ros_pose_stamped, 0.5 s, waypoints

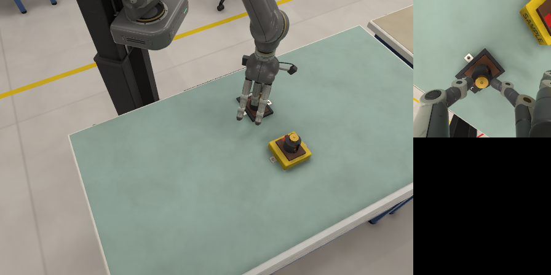R 507 -144 79, 0 0 -100, -4 -100 0, 35, tips 0 -30 176, 30 120 161, 0 28 178, -30 122 159. Base. Camera 573 -876 912, -18 51 -84, 95 30 -3
pose: {position: {x: 0.5073, y: -0.1444, z: 0.0794}, orientation: {x: 1.000, y: -0.020, z: 0.000, w: 0.001}}
gripper: {position: 0.0345}
thumb: {thumb_x: 0.0000, thumb_y: -0.0300, thumb_z: 0.1758}
index: {index_x: 0.0303, index_y: 0.1200, index_z: 0.1612}
middle: {middle_x: 0.0000, middle_y: 0.0278, middle_z: 0.1783}
ring: {ring_x: -0.0303, ring_y: 0.1221, ring_z: 0.1594}
base: {forward: 0.0000, left: 0.0000, turn_left: 0.000}

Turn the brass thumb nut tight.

pose: {position: {x: 0.5070, y: -0.1442, z: 0.0793}, orientation: {x: 0.873, y: 0.489, z: 0.001, w: 0.001}}
gripper: {position: 0.0349}
thumb: {thumb_x: 0.0000, thumb_y: -0.0297, thumb_z: 0.1758}
index: {index_x: 0.0303, index_y: 0.1250, index_z: 0.1574}
middle: {middle_x: 0.0000, middle_y: 0.0280, middle_z: 0.1783}
ring: {ring_x: -0.0303, ring_y: 0.1245, ring_z: 0.1568}
